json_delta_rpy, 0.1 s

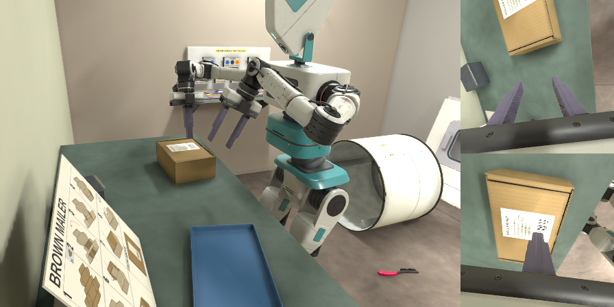R 473 -113 127, 4 33 -94, -100 -2 -6, 0. L 446 118 180, 42 -13 -90, -90 9 -44, 60. Base. Camera 883 1075 554, -41 -83 -37, -90 43 4

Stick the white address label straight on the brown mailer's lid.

{"right": {"position": {"x": 2.7, "y": -20.3, "z": 6.8}, "rotation": {"roll": -0.7, "pitch": 0.1, "yaw": -0.1}, "grip": 0.29}}
